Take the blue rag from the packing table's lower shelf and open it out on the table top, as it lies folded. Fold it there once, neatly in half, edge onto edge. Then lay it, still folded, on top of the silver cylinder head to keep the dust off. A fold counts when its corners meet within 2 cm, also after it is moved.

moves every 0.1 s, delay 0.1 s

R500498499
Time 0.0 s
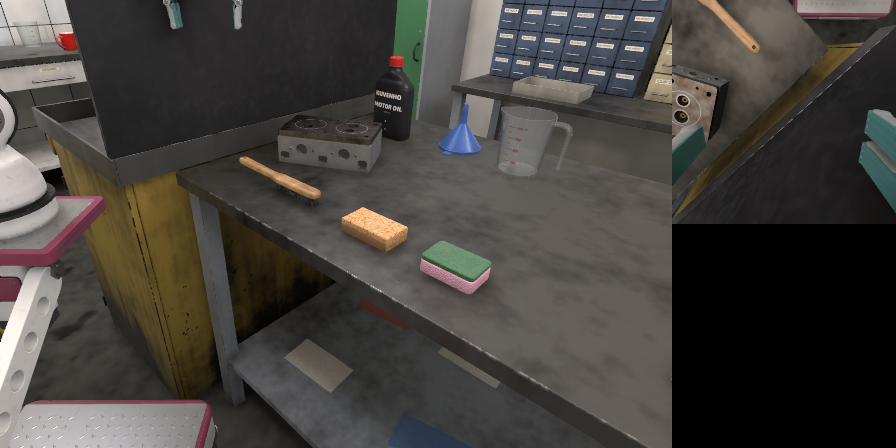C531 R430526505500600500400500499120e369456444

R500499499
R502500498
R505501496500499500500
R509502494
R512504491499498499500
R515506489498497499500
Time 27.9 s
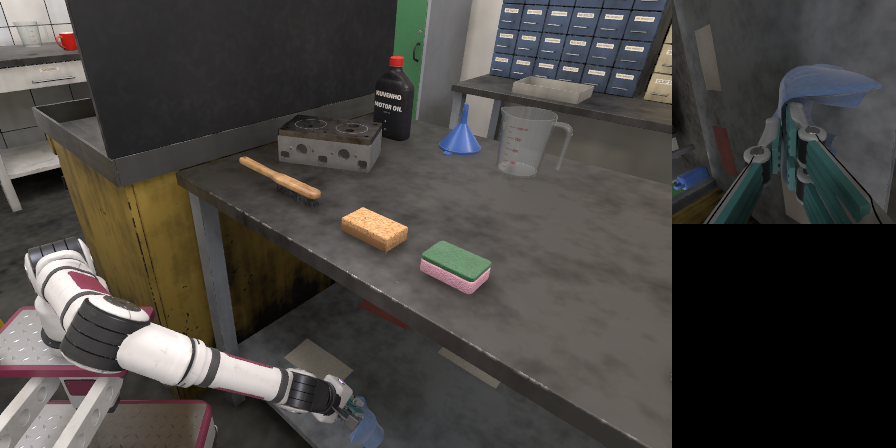C531 R512715407550576541442565451003e412617367

R488471465500508501500
R489466469500507501500
R490462473499506501500
R491460475499505501500
R492458479500504500500
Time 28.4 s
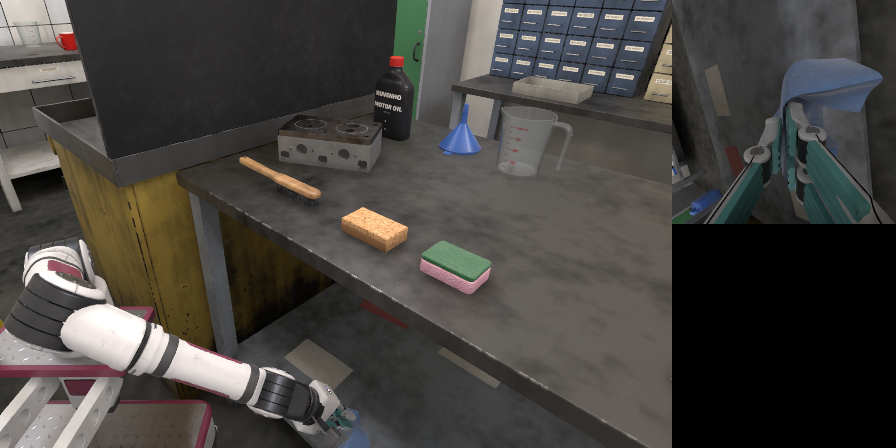C531 R506699388554577533434563460003e400602365

R493456481501504500500
R494456483500504500500
R494456483500503500500
R494455484500503500500e487473512
R494455484500503500500
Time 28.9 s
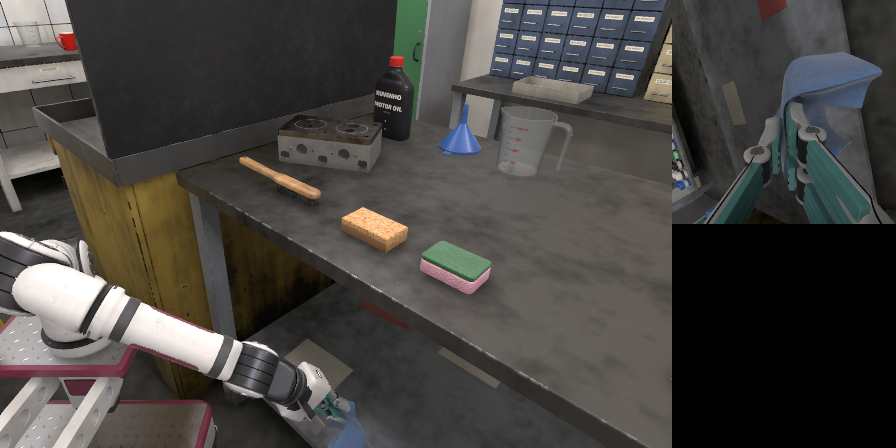C531 R503676378557577528431563465003e390588367

R495455485500503500500
R494455484500503500500
R494455486501503500500
R494454485501503500500
R495455485500503500500
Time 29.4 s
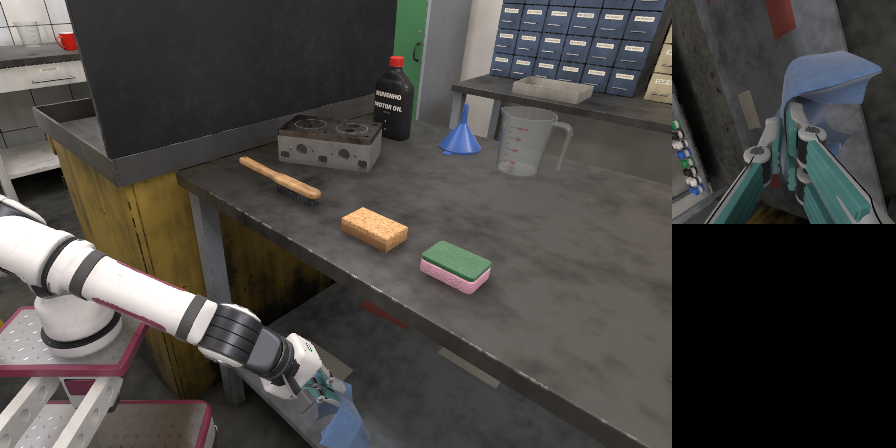C531 R499651370558577525429563469003e383576373

R495455485500503500500
R494455484500503500500
R494456485500503500500
R495459487500503500500
R496464488500503500500
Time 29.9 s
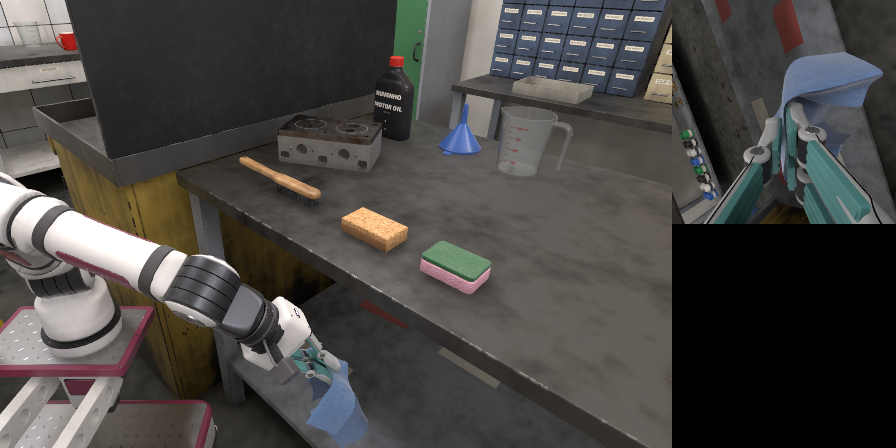C531 R496627361559578521427563474003e379569379

R497471490500502500500
R497480493
R498489496500501500500
hold
hold
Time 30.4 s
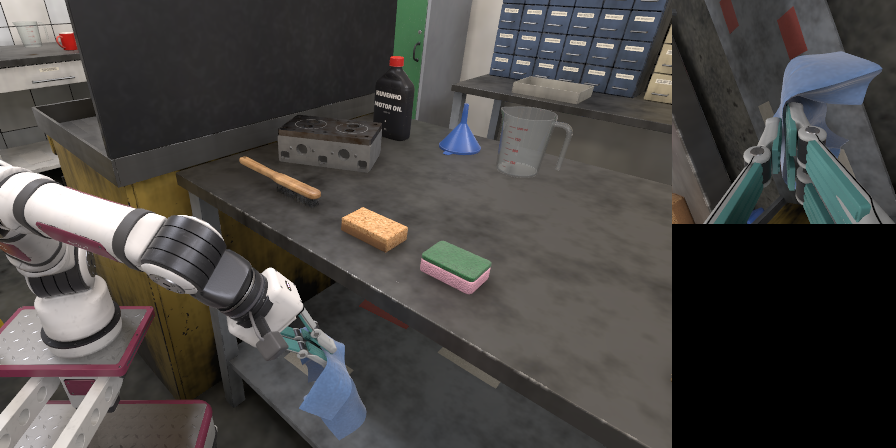C531 R495614357560578519426563476003e379567381

R500499499
hold
hold
hold
hold
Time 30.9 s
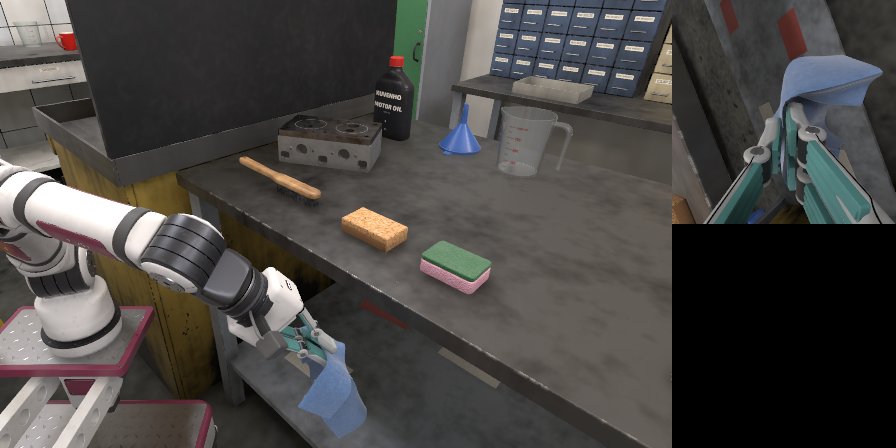C531 R495614357560578519426563476003e379567381

hold
R500497500
R500493500e501494502
R499489499e501488503
R499485499e501484503
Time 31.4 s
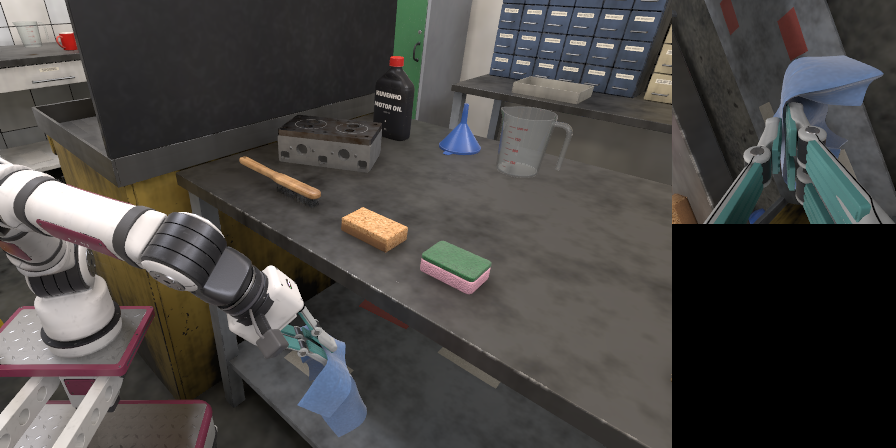C531 R495613357560578519426563476003e379566382

R500482500e501482503
R500478500e501480503
R499475499e502478503
R499473499e502478503
R500475499e501479502
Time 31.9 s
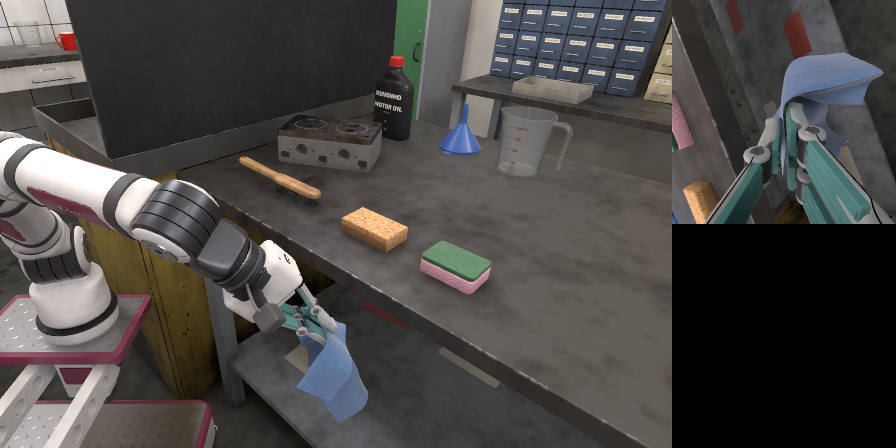C531 R495602357560578519426563476003e380556383

R500479499e501479501
R500479499e501478501
R499477499e500478501
R499478499e500478500
R499479499e500478500
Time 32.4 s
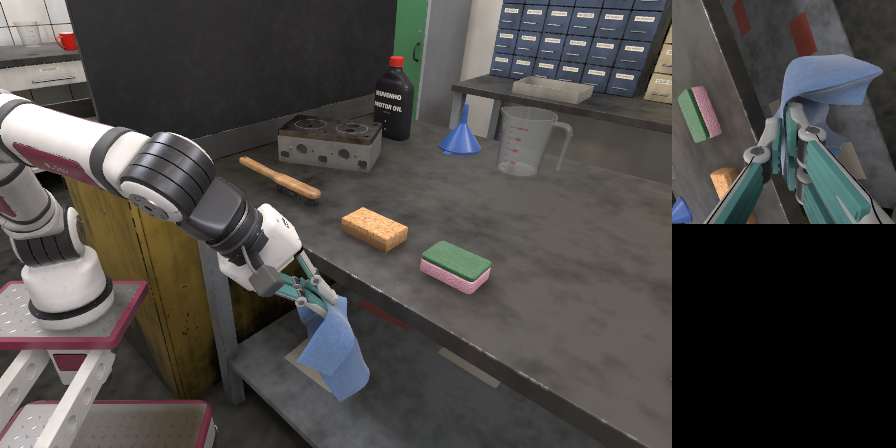C531 R495590357560578519426563476003e380543384

R500478500e500478500
R500478500e500478500
R500477499e500477500
R499478499e500477500
R499478499e500477500
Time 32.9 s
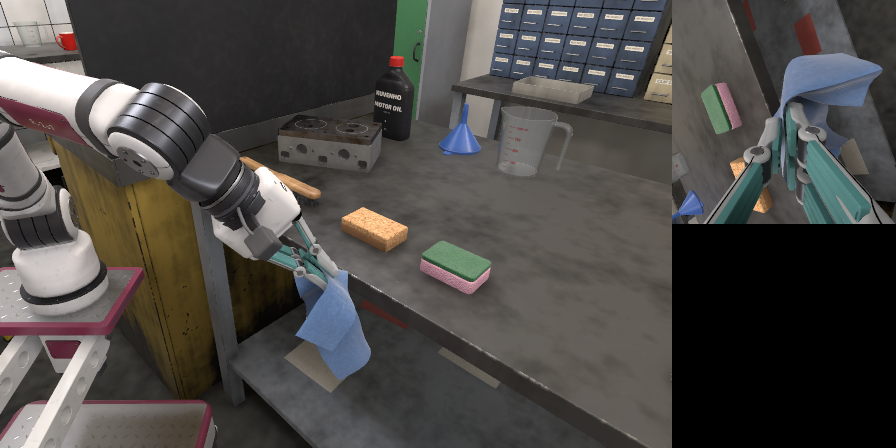C531 R495578357560578519426563476003e380531384

R500479499e500477499
R500478499e500477499
R499479499e499477499
R499479499e499477499
R499478499e499477499
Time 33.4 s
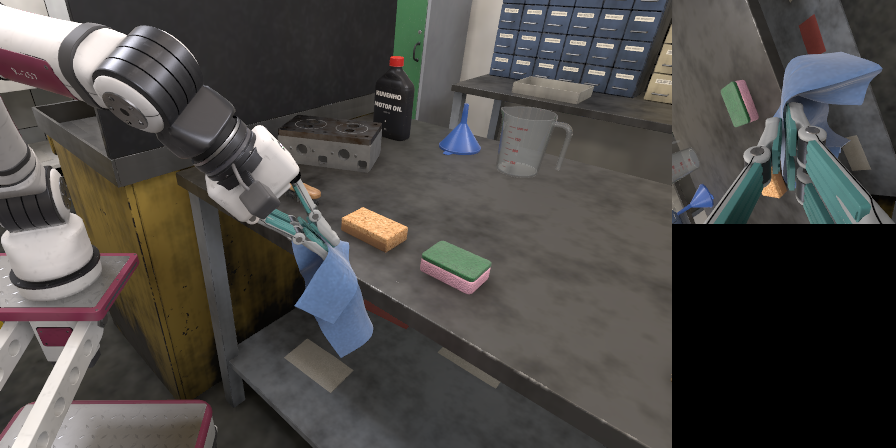C531 R495567357560578519426563476003e380518384

R499477499e499477499
R499478499e500477499
R500479500e500477498
R500479500e499477498
R499478499e499477498
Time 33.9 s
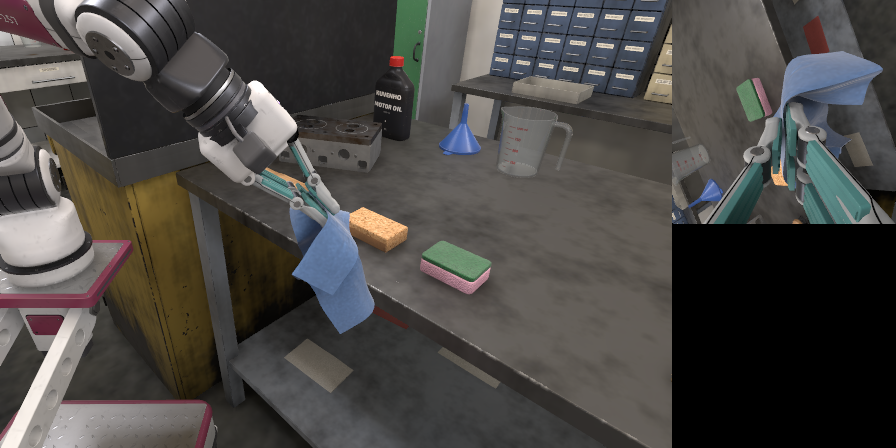C531 R495556356560578519426563476003e380506383

R499479499e499477499
R500480500e500477499
R500479500e500476499
R499480500e499475498
R499483500e499475498
